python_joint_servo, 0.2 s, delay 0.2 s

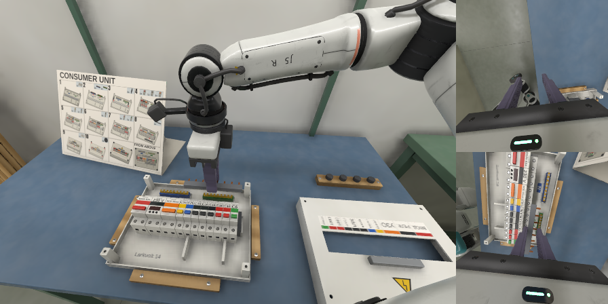R joints 114 24 -107 101 -70 79 5, 430 -76 124, 1 0 -100, 92 -39 1, 24. L joints 106 77 -87 119 102 -104 -69, 360 353 163, 0 0 -100, 92 -38 0, 55. Torso joints 346. Base. Camera 150 -25 473, 71 -23 -67, -30 -95 0
right.servo_j([1.983, 0.422, -1.875, 1.767, -1.229, 1.384, 0.089])
right.gripper.move(0.024)
left.servo_j([1.844, 1.341, -1.526, 2.075, 1.780, -1.812, -1.204])
left.gripper.move(0.055)
torso.move(0.346)
base.move(0.000, 0.000, 0.000)

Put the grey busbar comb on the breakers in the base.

right.servo_j([1.998, 0.326, -1.839, 2.011, -1.242, 1.297, 0.417])
right.gripper.move(0.001)
left.servo_j([1.845, 1.340, -1.526, 2.074, 1.780, -1.812, -1.203])
